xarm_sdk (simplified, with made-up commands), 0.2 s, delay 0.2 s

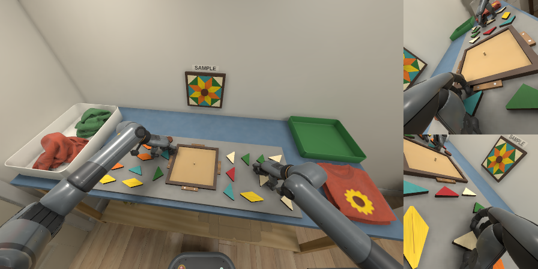R 436 -275 15, -1 1 -100, 92 39 0, 31, tips 17 14 108, 27 79 109, 6 44 75, -13 40 66. L 567 185 20, 0 0 -100, -36 93 0, 31, tips 17 -14 109, 27 -79 109, 6 -44 75, -13 -40 67. Base. Camera 130 0 631, 68 0 -73, -1 -100 0
right.set_servo_cartesian([435.7, -274.7, 15.1, -180.0, -0.8, 112.9])
right.set_gripper_position(272)
right.move_thumb(17.3, 14.1, 108.4)
right.move_index(26.9, 78.8, 109.3)
right.move_middle(5.6, 43.8, 74.7)
right.move_ring(-13.1, 40.3, 66.5)
left.set_servo_cartesian([566.6, 185.5, 19.9, 179.7, -0.2, -158.6])
left.set_gripper_position(273)
left.move_thumb(17.1, -13.9, 108.5)
left.move_index(26.9, -78.5, 109.3)
left.move_middle(5.6, -43.9, 74.8)
left.move_ring(-13.1, -40.2, 66.7)
base.move(0.0, 0.0, 0.0)

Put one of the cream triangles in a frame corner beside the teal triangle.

right.set_servo_cartesian([435.9, -274.9, 20.0, -179.8, -0.4, 112.9])
right.set_gripper_position(227)
right.move_thumb(17.3, 18.4, 107.3)
right.move_index(26.9, 74.3, 108.1)
right.move_middle(5.6, 43.8, 72.7)
right.move_ring(-13.1, 40.3, 65.5)
left.set_servo_cartesian([570.8, 182.4, 20.7, 179.7, -0.2, -158.6])
left.set_gripper_position(229)
left.move_thumb(18.1, -18.3, 108.4)
left.move_index(26.9, -74.4, 108.3)
left.move_middle(5.6, -43.9, 72.8)
left.move_ring(-13.1, -40.2, 64.7)
